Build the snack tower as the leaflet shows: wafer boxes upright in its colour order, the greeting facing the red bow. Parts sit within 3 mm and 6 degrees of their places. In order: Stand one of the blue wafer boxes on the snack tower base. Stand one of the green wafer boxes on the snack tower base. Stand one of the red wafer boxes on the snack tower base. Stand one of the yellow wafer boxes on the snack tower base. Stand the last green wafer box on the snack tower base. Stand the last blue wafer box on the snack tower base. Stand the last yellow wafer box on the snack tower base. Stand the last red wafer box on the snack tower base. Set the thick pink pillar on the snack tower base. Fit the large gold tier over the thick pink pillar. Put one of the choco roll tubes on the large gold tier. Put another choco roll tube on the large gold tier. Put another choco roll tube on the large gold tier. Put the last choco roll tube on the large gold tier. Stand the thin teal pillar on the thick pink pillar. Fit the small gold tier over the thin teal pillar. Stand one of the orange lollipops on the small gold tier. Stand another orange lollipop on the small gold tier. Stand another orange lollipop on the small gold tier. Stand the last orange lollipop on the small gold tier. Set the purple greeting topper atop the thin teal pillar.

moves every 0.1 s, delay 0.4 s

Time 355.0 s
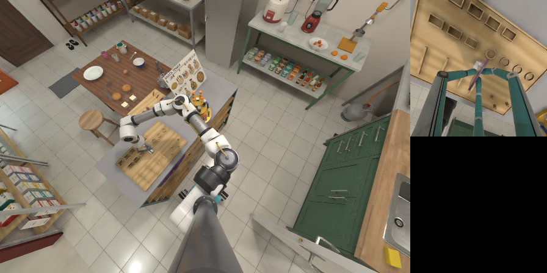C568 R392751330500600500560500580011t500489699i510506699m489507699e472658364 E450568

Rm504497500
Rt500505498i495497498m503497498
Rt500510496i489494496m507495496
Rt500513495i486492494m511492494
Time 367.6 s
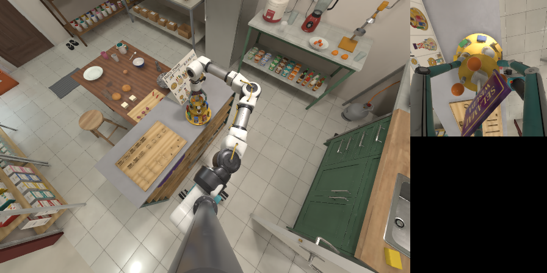C568 R485722421500600500524500403099t500445699i549528699m451528699e560645373 E450568

R500499499
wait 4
Rt500505500i492495500m508496500
Rt500499500i500500501m500500501
Ri501500500m499500500
Rt500498500i501501500m499500500
Rt500498500i501501500m499501500
Rt500497500i502501500m498501500
Rt500492500i506503500m494504500
Ri504502500m495503500
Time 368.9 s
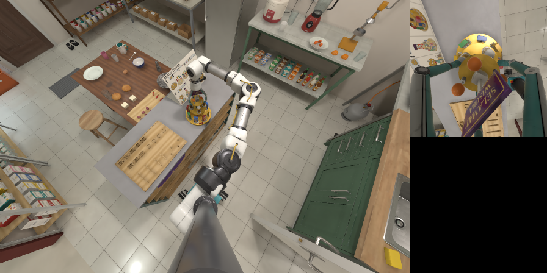C568 R485723422500600500523500403103t500444699i551530699m450529700e560645373 E450568

hold
hold
R500498498500499500500
hold
hold
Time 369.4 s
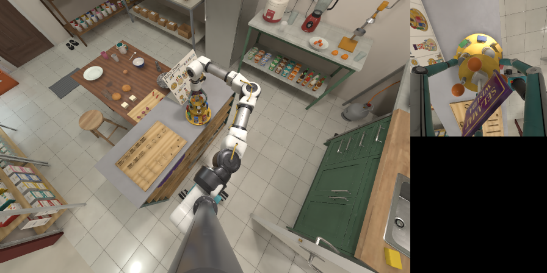C568 R485723422500600500523500403115t500436699i556532699m445532700e560645373 E450568

hold
R500487498
R500474498
R500457498
R500446498
R500437498
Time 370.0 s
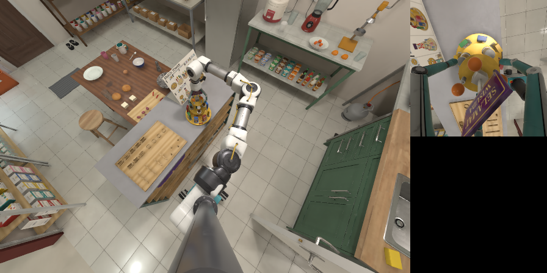C568 R485723422500600500524500403116t500435699i556532699m444532700e560645373 E450568

R499435497
R492439492
R483448484
R470463473e482484504
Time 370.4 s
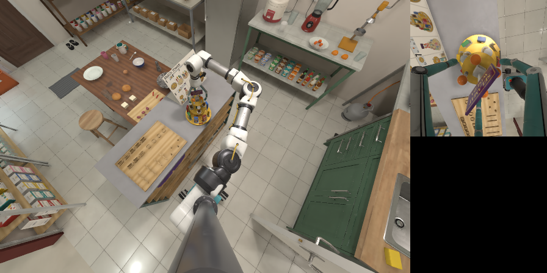C568 R485711422500600500524500403116t500435699i556532699m444532700e560643373 E450568

R459476464
R453486458
R451490456
R451493457
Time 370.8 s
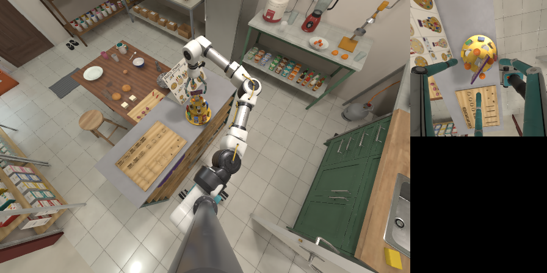C568 R483691420500600500524500403116t500435699i556532699m444532700e557638374 E450568

R454493459
R462494465
R471495473
R483497483
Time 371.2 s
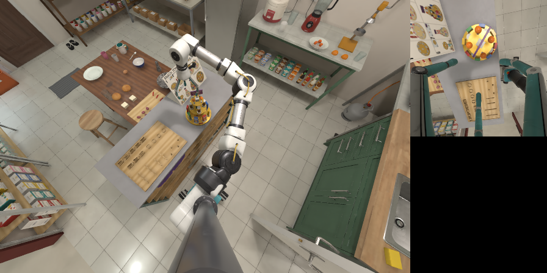C568 R469685408500600500524500403116t500435699i556532699m444532700e549634375 E450568

hold
hold
hold
hold
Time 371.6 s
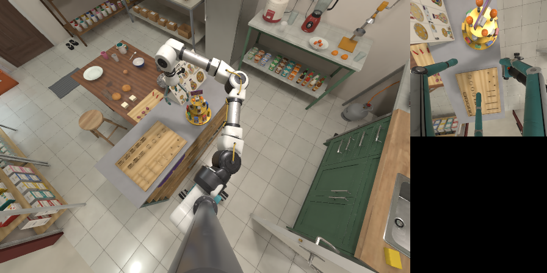C568 R455683396501600500524500403116t500435699i556532699m444532700e540631377 E450568

hold
hold
hold
hold
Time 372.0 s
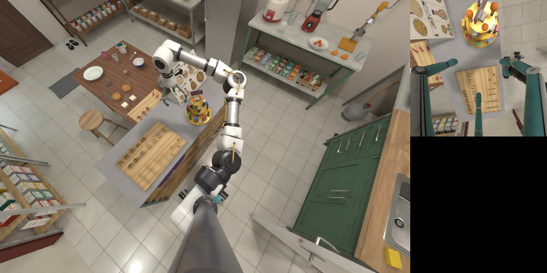C568 R453683395500600500524500403116t500435699i556532699m444532700e538631377 E450568

hold
hold
hold
hold
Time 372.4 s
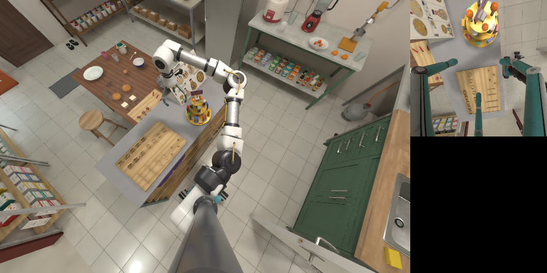C568 R453683395500600500524500403116t500435699i556532699m444532700e538631377 E450568

hold
hold
hold
hold
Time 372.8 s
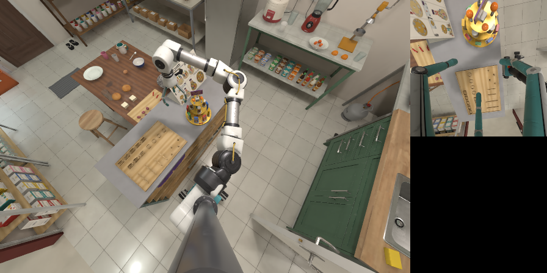C568 R453683395500600500524500403116t500435699i556532699m444532700e538631377 E450568

done
